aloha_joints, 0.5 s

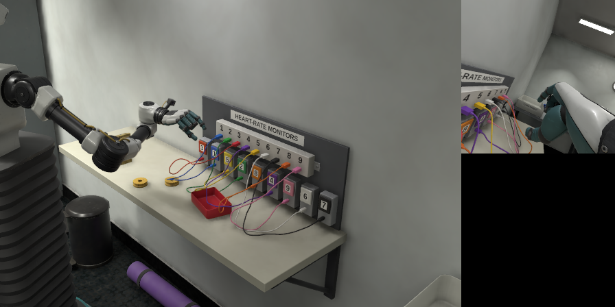R joints -7 58 103 -29 -111 104, 306 -652 1156, 0 -77 -64, -28 -61 74, 40, tips 15 9 124, 15 84 125, 7 44 74, -10 40 66, -21 39 60. Torso joints 444. Base. Camera -1238 -1391 1829, 85 34 -41, 37 -93 1
[-0.123, 1.004, 1.801, -0.511, -1.934, 1.818, 0.41, 0.015, 0.009, 0.124, 0.015, 0.084, 0.125, 0.007, 0.044, 0.074, -0.010, 0.040, 0.066, -0.021, 0.039, 0.060, 0.444, 0.000, 0.000, 0.000]

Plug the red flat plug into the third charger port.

done
